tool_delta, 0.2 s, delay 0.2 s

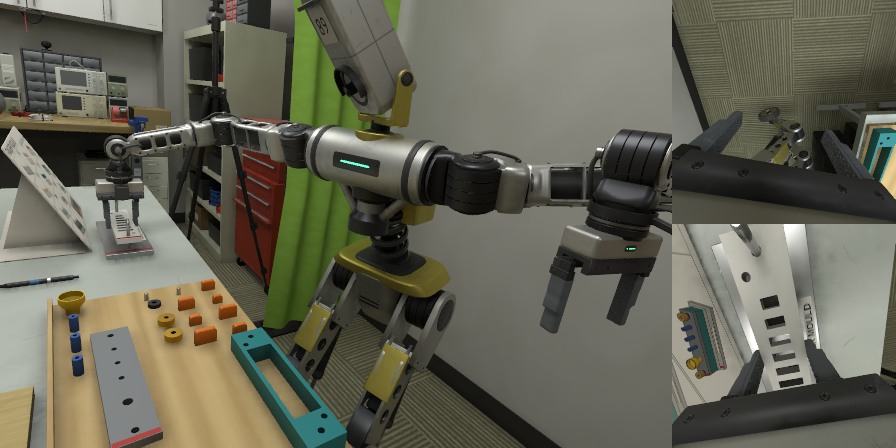R -560 389 1049, 0 100 0, 82 0 57, 56. L 353 235 453, 0 100 0, -95 0 -32, 110. Base. Camera 441, 3 30 95, 99 -11 0

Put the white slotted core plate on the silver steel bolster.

R501500522500500500488 L500500500 B500500500
